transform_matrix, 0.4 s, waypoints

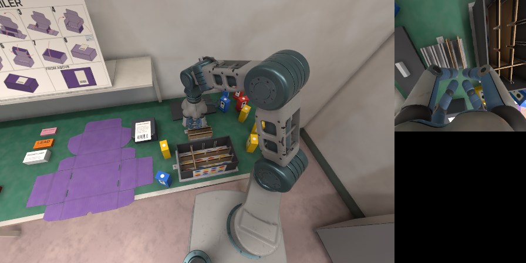R 464 235 134, -1 0 -100, -76 65 1, 20, tips 0 -20 157, 20 0 158, 0 19 157, -20 0 158. Base. Head 6 56. Camera 11 171 742, 56 6 -83, 11 -99 0
matrix: -0.646 -0.763 -0.011 0.464 -0.763 0.646 -0.002 0.235 0.009 0.007 -1.000 0.134; gripper: 0.020; thumb: 0.000 -0.020 0.157; index: 0.020 0.000 0.158; middle: 0.000 0.019 0.157; ring: -0.020 0.000 0.158
base: 0.000 0.000 0.000
head: 0.113 0.976

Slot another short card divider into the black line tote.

matrix: -0.466 -0.885 -0.001 0.483 -0.885 0.466 -0.004 0.236 0.004 -0.001 -1.000 0.079; gripper: 0.021; index: 0.020 0.000 0.157; middle: 0.000 0.020 0.157; ring: -0.020 0.000 0.157
